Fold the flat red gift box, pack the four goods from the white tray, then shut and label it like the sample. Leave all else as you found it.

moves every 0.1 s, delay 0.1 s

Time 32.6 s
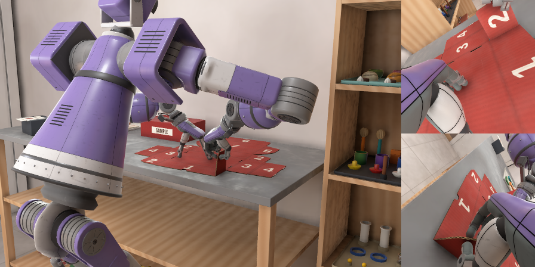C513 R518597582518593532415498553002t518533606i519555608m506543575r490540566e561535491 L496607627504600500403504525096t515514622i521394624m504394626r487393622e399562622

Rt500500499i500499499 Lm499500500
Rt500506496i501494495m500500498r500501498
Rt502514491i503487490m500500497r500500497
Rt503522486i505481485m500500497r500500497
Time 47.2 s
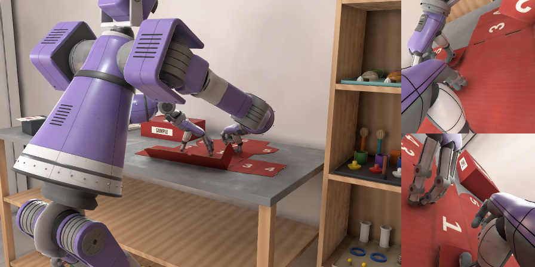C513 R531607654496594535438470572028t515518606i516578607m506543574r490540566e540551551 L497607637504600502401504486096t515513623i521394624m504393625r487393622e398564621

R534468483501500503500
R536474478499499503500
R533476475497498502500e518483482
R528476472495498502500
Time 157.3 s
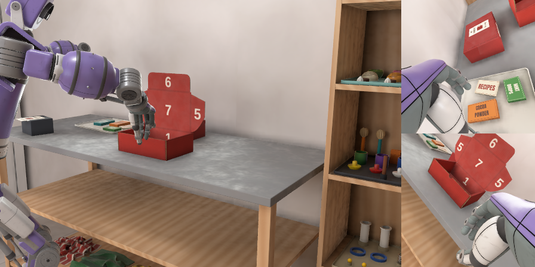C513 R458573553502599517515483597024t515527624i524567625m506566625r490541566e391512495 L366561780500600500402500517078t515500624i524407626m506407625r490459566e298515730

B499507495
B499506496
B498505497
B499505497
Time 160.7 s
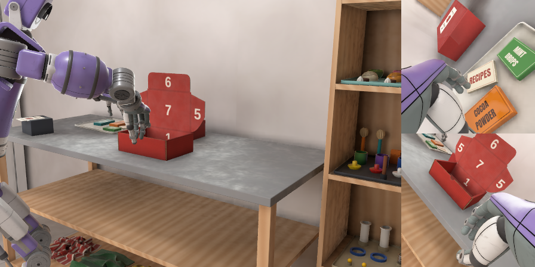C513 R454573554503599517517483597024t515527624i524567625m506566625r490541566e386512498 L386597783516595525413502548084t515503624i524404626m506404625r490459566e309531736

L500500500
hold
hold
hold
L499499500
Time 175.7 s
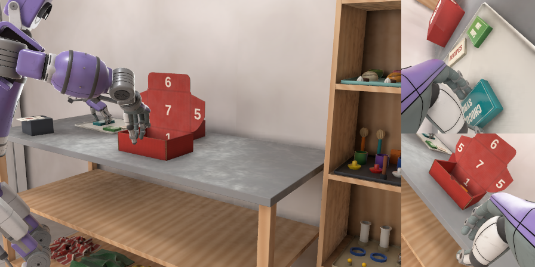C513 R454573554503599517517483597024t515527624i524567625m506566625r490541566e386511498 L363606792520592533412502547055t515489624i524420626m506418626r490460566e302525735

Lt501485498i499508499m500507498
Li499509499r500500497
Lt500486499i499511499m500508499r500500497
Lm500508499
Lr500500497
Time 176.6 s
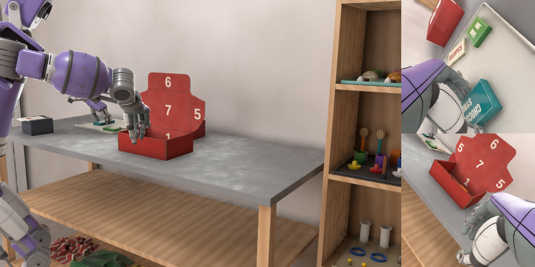C513 R454573554503599517517483597024t515527624i524567625m506566625r490541566e386511498 L363606792520592533412502547050t515486625i524421625m506421625r490459558e302525735

L504464494
L507447487t501485498i499508499m500506499r500499499
L509444477500499501500
L512451467
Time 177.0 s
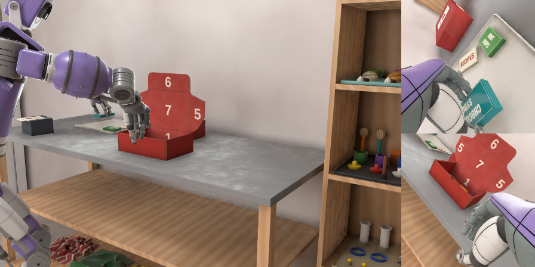C513 R454573554503599517517483597024t515527624i524567625m506566625r490541566e386511498 L364591789520592534412502547050t515486625i524422626m506421625r490458556e295517734

L516467454499500503500e480479491
L519486444498500505500e487487493
L521495438497499505500
L520498436497499504500
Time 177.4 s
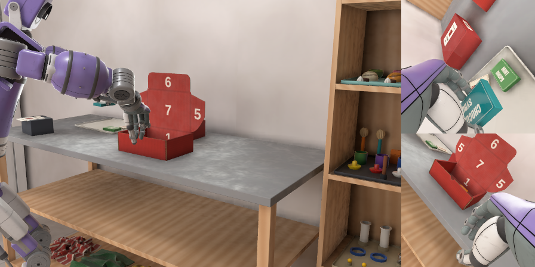C513 R454573554503599517517483597024t515527624i524567625m506566625r490541566e386512498 L371577771515593533411497546050t515486625i524422626m506421625r490457556e286507730

L519499436497500504500
L519499438497500505500
L520500438498499505500
L520500437498499505500
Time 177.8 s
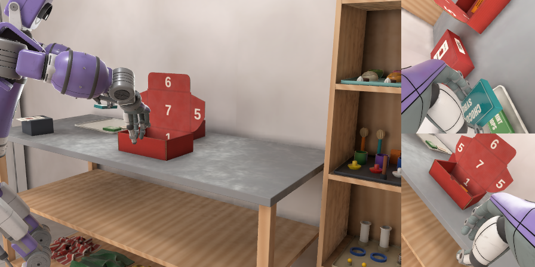C513 R454573554503599517517483597024t515527624i524567625m506566625r490541566e386512498 L380576743508595530411493546050t515486625i524422626m506421625r490457556e287504730

L519499439498499505500
L519499439497499505500
L519499439497499504500
L520499438498499504500e552549504
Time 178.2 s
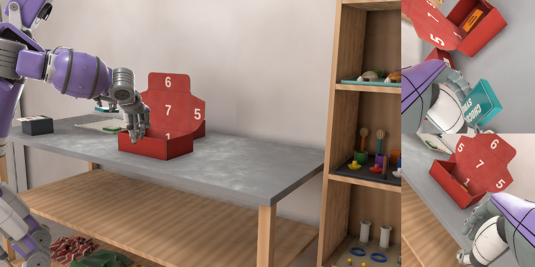C513 R454573554503599517517483597024t515527624i524567625m506566625r490541566e386512498 L389576716500596528412487545050t515486625i524422626m506421625r490457556e298517735

L521499439499499504500e564548496
L524499439500500503500e572544488
L529500444503500498500
L535501449505500492500
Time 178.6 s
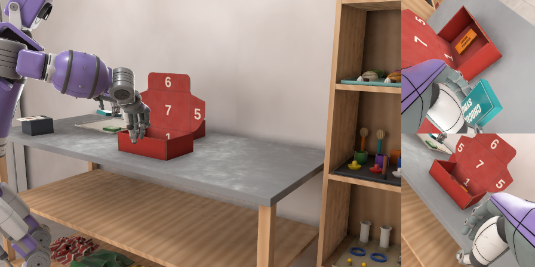C513 R454573554503599517517483597024t515527624i524567625m506566625r490541566e386512498 L399576689495596526412483544050t515486625i524422626m506421625r490457556e325538734

L542501456505500487500
L548501465504500485500
L554503471502500488500
L557507474501501492500
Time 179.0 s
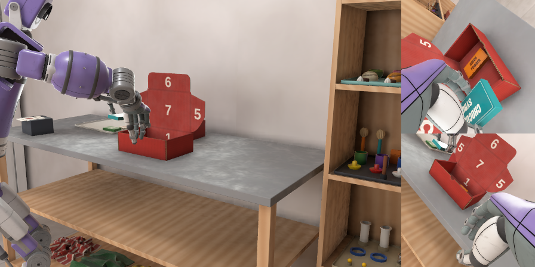C513 R454573554503599517517483597024t515527624i524567625m506566625r490541566e386512498 L418576671510594533410494542050t515486625i524422626m506421625r490457556e349551723

L550523479500501495500t502485498r500499500
L537540485500500497500e513515479
L520554493500500498500e498519486
L507560499e487522491
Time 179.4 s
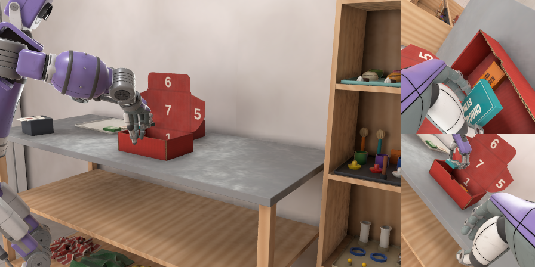C513 R454573554503599517517483597024t515527624i524567625m506566625r490541566e386512498 L440585661517592535409501542050t515486625i524422626m506421625r490457556e362556711

L500546502500501499500
L498527502
L499515501
L500509501
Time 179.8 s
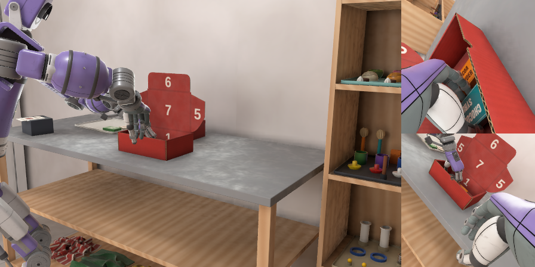C513 R454573554503599517517483597024t515527624i524567625m506566625r490541566e386512498 L442604661518592535410502543050t516486625i524422626m506421625r490456556e358563708

L499505501
hold
hold
hold
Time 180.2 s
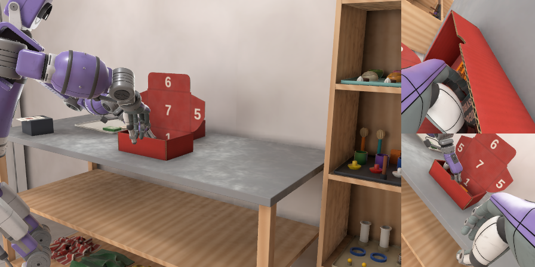C513 R454573554503599517517483597024t515527624i524567625m506566625r490541566e386512498 L442606661519592535410502543050t515486624i524421625m506421625r490456556e358564708

Lt500492499i500504499m500503499
Lt501500500i500500501m500501500
Lt500501500i500499500m500499500
L500501501t500501500i500498500m500498500
Lt500501500i500497500m500497500
Lt500502500i500497500m500497500
Lt500508500i500490500m500492500r500502504
Li500488500r500503506
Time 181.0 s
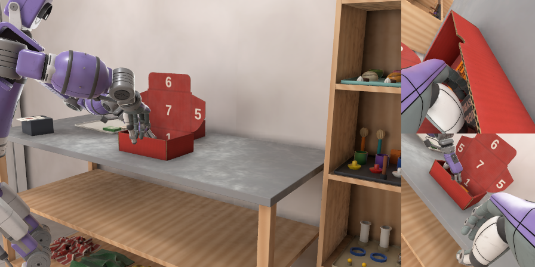C513 R454573554503599517517483597024t515527624i524567625m506566625r490541566e386512498 L442606661519592534410502543056t515489625i523419626m506417626r490457556e358564708

Li501488500r500503507
Lt500502500i501492499r500501505
Li501496499r500500504
L500500500i500499499r500500503
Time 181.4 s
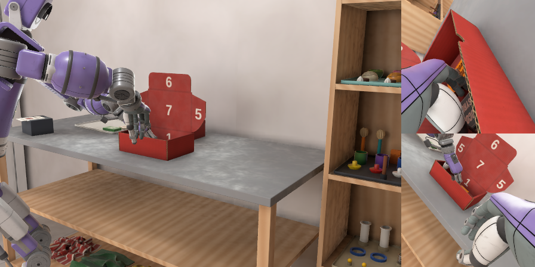C513 R454573554503599517517483597024t515527624i524567625m506566625r490541566e386512498 L442606661518592535410502543073t515496625i524406625m506411625r490460563e358564708

L500499500i500503500
L500498499i500505501
L500484500
L500460500
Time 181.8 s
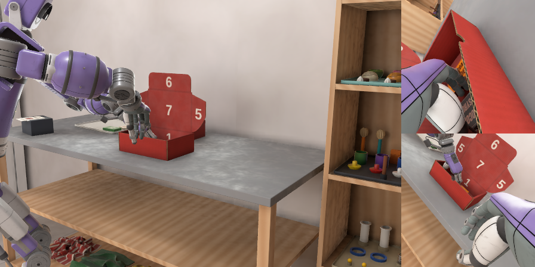C513 R454573554503599517517483597024t515527624i524567625m506566625r490541566e386512498 L442605661518592535410502543071t515496625i524409625m506411625r490460566e358564708

L497444502
L491440504e512474512
L479449510494500504500
L463469518484500509500
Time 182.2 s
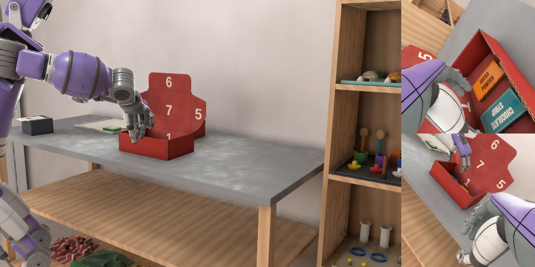C513 R454573554503599517517483597024t515527624i524567625m506566625r490541566e386512498 L439581662518592533410502543071t515496625i524410626m506411625r490460566e362556712

L451484526478500511500
L446495529477499512500
L448499531482493511500
L451500534490482510500
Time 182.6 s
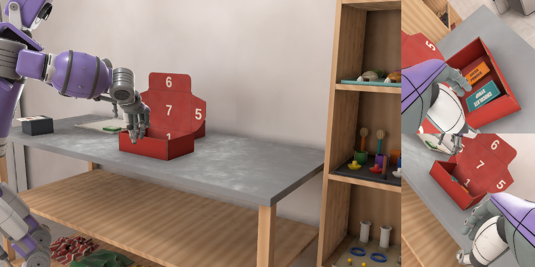C513 R454573554503599517517483597024t515527624i524567625m506566625r490541566e386512498 L417576672503600504409502541071t515496625i524410626m506411625r490460566e343551725

L460501538497475509500
L468502545499473509500
L476501550499473507500
L481501554500472503500
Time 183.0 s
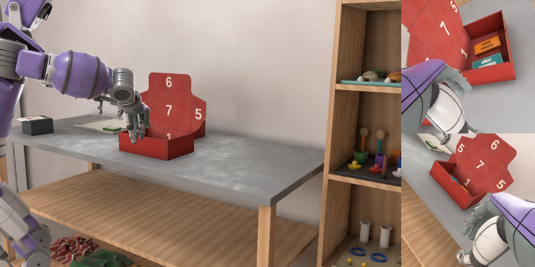C513 R454573554503599517517483597024t515527624i524567625m506566625r490541566e386512498 L400576689492600496401492506071t515496625i524410626m506411625r490460566e320542733

L485501557502472500500
L487501557503472498500
L489501556504472498500
L489501556504472498500
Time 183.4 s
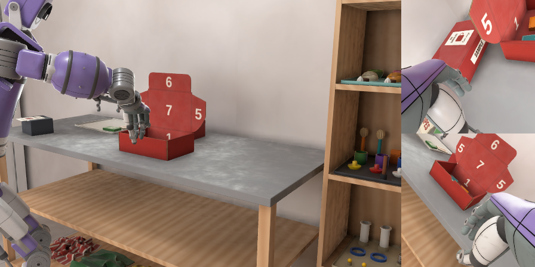C513 R454573554503599517517483597024t515527624i524567625m506566625r490541566e386512498 L392576714494600495407493464071t515496625i524410626m506411625r490460566e303526736

L489502556504473497500
L489503557504473497500
L490510552503475497500
L492523546503478498500
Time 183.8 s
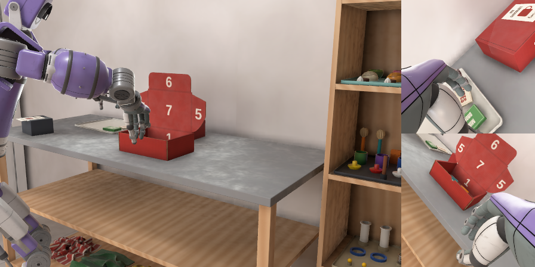C513 R454573554503599517517483597024t515527624i524567625m506566625r490541566e386512498 L387577739499600499430499429071t515496625i524410626m506411625r490460566e297515735

L493539537502483499500
L495552528501489500500
L496546517501494500500
L498523506
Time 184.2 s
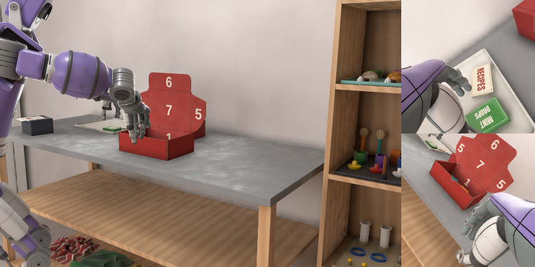C513 R454573554503599517517483597024t515527624i524567625m506566625r490541566e386512498 L384595754500600501448501415071t515496625i524410626m506411625r490460566e298521735

L500506500
hold
hold
hold
L501510499t500498500i500501500m500501500
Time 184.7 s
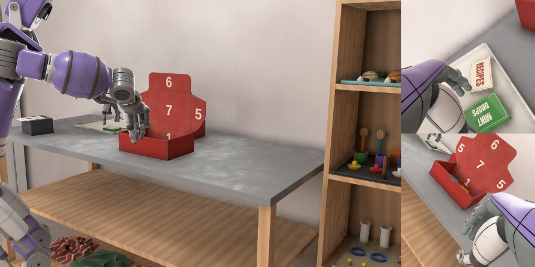C513 R454573554503599517517483597024t515527624i524567625m506566625r490541566e386512498 L384598755501600502449502414071t515496625i524410626m506411625r490460566e299525735

L501519499t500497500m500502500
L501520500t500488500i499505500m500506499r500500498e506509500
L500516500t500499500i499500500m500501500r500500501e504506500
L501509500i500501500m500499500r500500501
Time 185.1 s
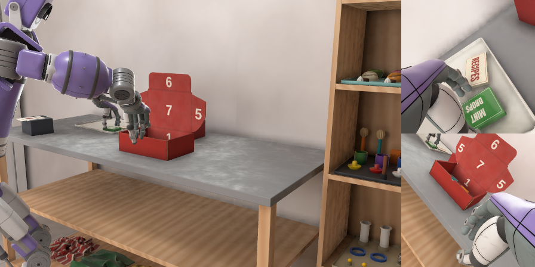C513 R454573554503599517517483597024t515527624i524567625m506566625r490541566e386512498 L384604754501600502449502414065t515493625i524412626m506413625r490460566e300528735

Li500499500r500500501
Lt500504500
Lt500505500
L499501499t500499500i500501500m500503500
Lt500497500i500504500m500505500
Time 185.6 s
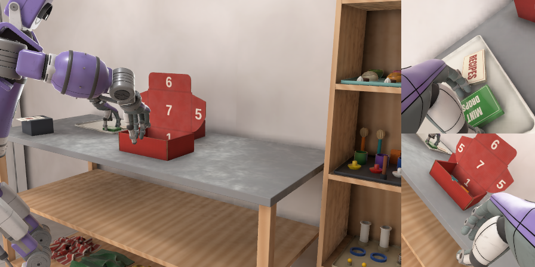C513 R454573554503599517517483597024t515527624i524567625m506566625r490541566e386512498 L384606755501600502448502414064t515491625i523412626m506413625r490460566e301529734

Lm500505500
Lt500496500i500504500m500505500
Li500504500m500505500
Lt500496500i500504500m500505500
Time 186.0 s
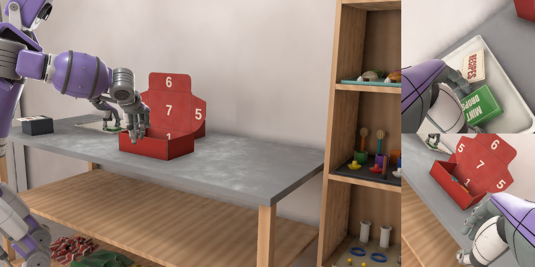C513 R454573554503599517517483597024t515527624i524567625m506566625r490541566e386512498 L384606754501600502448502414058t515490625i523416626m506418625r490460566e301529734

Li500504500m500505500
Lt500496500i500505500m500505500
Lt500495500i500505500m500505500
Li500505500m500505500
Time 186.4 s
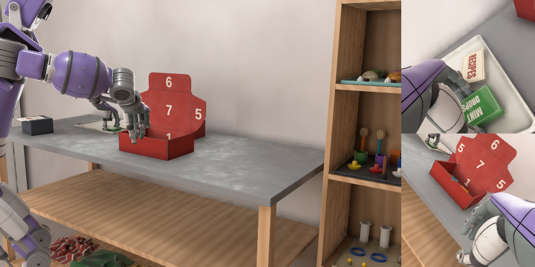C513 R454573554503599517517483597024t515527624i524567625m506566625r490541566e386512498 L384606754501600501448502414052t515490625i523421626m506424625r490460566e301529734

Lt500500499i500506500m500500499
Li500506500m500499500
Lt500495499i500502499m500503499
Lt500488500i500503499m500506499r500500498
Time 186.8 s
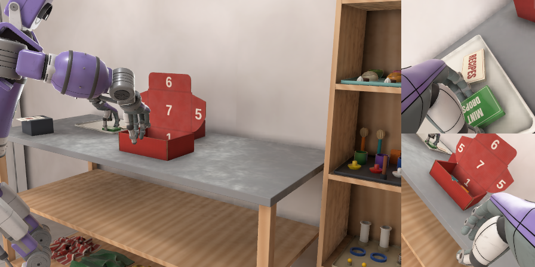C513 R454573554503599517517483597024t515527624i524567625m506566625r490541566e386512498 L384606754501600502448502414050t515491624i524426626m506425625r490460566e301529734

Lt501482499i499505498m500508498r500500497
Li499506499
Lt501483498i499507499m500508498r500500497
Lr500500497
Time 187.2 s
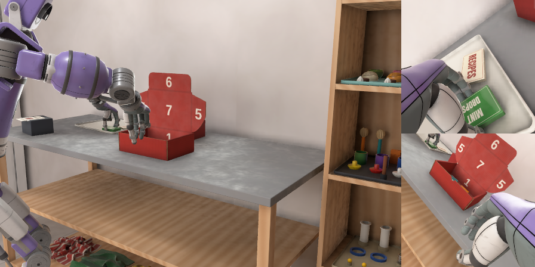C513 R454573554503599517517483597024t515527624i524567625m506566625r490541566e386512498 L384606754501600502448502414048t515489624i523426625m507427625r490460563e301529734

hold
Lr500500497
hold
L500501501500500500500r500499497
hold
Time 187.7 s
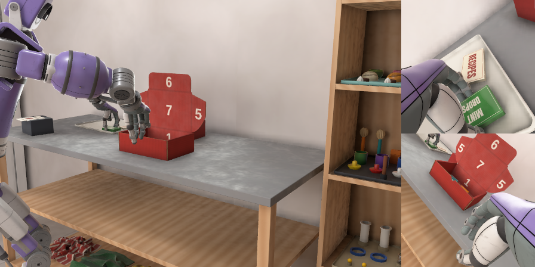C513 R454573554503599517517483597024t515527624i524567625m506566625r490541566e386512498 L384606754501600501448502414047t515489624i523427625m507427625r490460559e301529734

L500500500
L501494500m499508498r500499498
L501485499
L501464493500502500500
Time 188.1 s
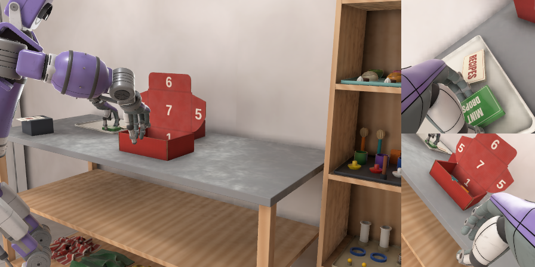C513 R454573554503599517517483597024t515527624i524567625m506566625r490541566e386512498 L384605754501600501449501414047t515489624i523426625m506427625r490458557e301529735

L502446484500505500500
L504443474500509500500
L507450465499513501500
L508468456497519502500
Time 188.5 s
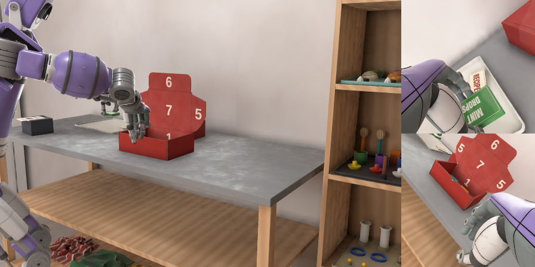C513 R454573554503599517517483597024t515527624i524567625m506566625r490541566e386512498 L386583746501600502440502420047t515489624i523426625m506427625r490458556e297518735

L510483448496526503500
L512493443496529503500
L513497441496530503500
L513499439496530503500
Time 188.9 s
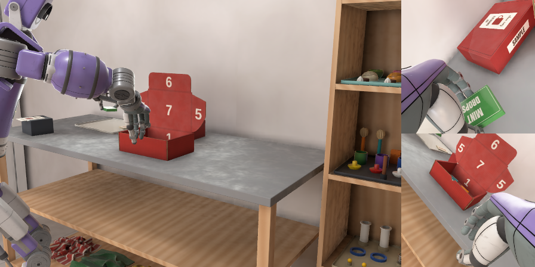C513 R454573554503599517517483597024t515527624i524567625m506566625r490541566e386512498 L391576723496600497414495448047t515489624i523426625m506427625r490458556e299519735

L512499440496529503500
L513499440497529502500e535536497
L515499441498529501500e540533495
L521499444499528498500
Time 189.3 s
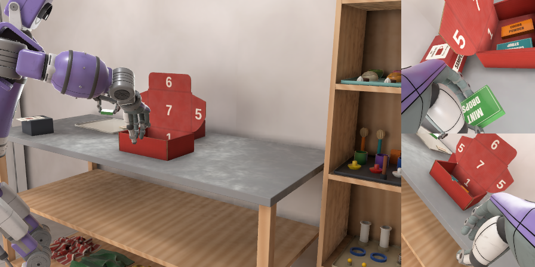C513 R454573554503599517517483597024t515527624i524567625m506566625r490541566e386512498 L397576696491600496401491491047t515489624i523426625m506427625r490458556e311534735

L526500448500528494500
L535501454500528492500
L543501461500526492500
L551501468500516495500
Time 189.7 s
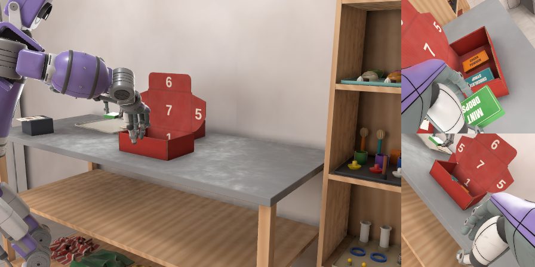C513 R454573554503599517517483597024t515527624i524567625m506566625r490541566e386512498 L411576675498600499406499533047t515489624i523426625m506427625r490458556e331547730

L558503473
L559513476
L551525481
L532543489t499484499r500499500
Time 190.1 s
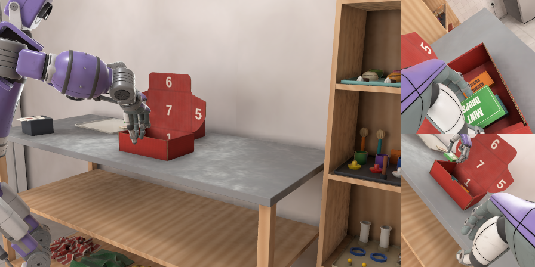C513 R454573554503599517517483597024t515527624i524567625m506566625r490541566e386512498 L436580663500600499410501543047t515489624i523426625m506427625r490458556e355554718

L513558497e495520488
L502548501
L499529502
L499515502500500499500
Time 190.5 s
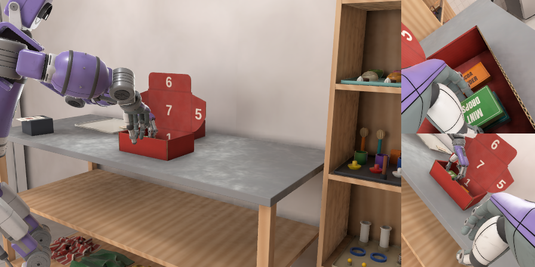C513 R454573554503599517517483597024t515527624i524567625m506566625r490541566e386512498 L442599661501600499409501542047t514489625i523426625m506427625r490457556e357561711

L499510502
Lt501483498
hold
L500500500
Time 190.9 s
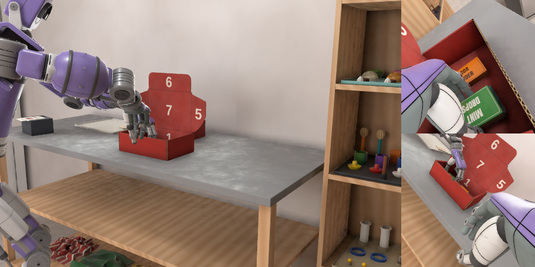C513 R454573554503599517517483597024t515527624i524567625m506566625r490541566e386512498 L442603662502600499410502543047t514489625i523426625m506427625r490457556e356562711

hold
Lt501487499i500506499m500507498
L500499500t500495500i500502500m500503500
Lt500501500i500499500m500499500
Lt500501500
L500498500t500502500i500498500m500498500
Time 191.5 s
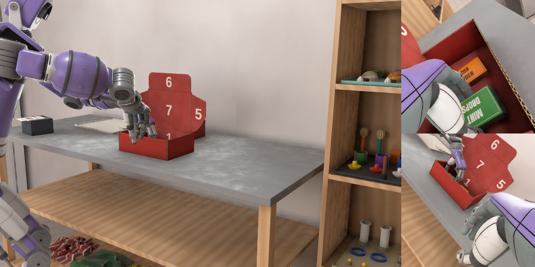C513 R454573554503599517517483597024t515527624i524567625m506566625r490541566e386512498 L442603662502600499409502542050t514490625i523425626m506425626r490457556e356562711

Lt500502500i500497500m500498500
L500496500t500504500i500494500m500494500r500500501
L500476500t500508500i500487500m500487500r500502505
L500453501t501512500i500483500m500483500r500503506
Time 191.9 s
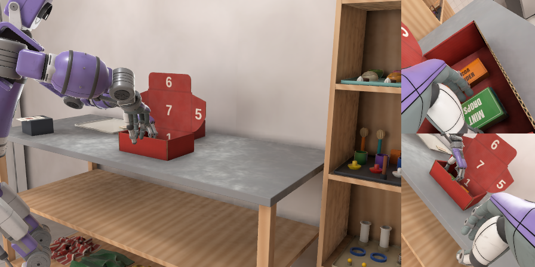C513 R454573554503599517517483597024t515527624i524567625m506566625r490541566e386512498 L441600662501600499409501542057t514493625i523421626m506421626r490457556e356562711

L491443504t501515499i500481500m500481500r500502507
L480447507t501514498i500483498m500482499r500501505
L464466514i500488498m500487499r500500504
L449486520t500504499
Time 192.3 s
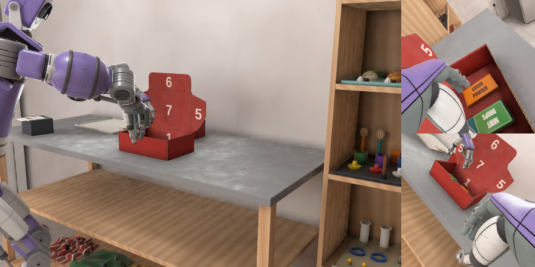C513 R454573554503599517517483597024t515527624i524567625m506566625r490541566e386512498 L436577664502600499409502542096t515510624i524398625m506398625r490460564e357554716

L441497526500497501500m500497500e445489532
L442500529500493501500
L447501536499488503500
L455501544498484505500
